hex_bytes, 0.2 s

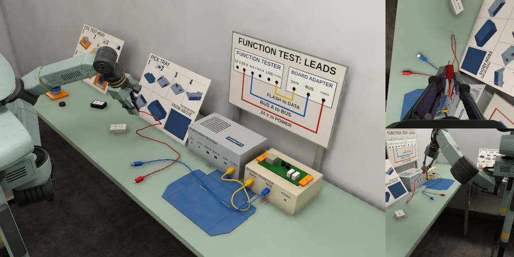R -215 672 1204, 27 90 33, 43 -42 80, 16. Base. Camera 909, 0 53 85, 100 0 0

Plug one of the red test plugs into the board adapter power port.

800800800800800800FF5800800800
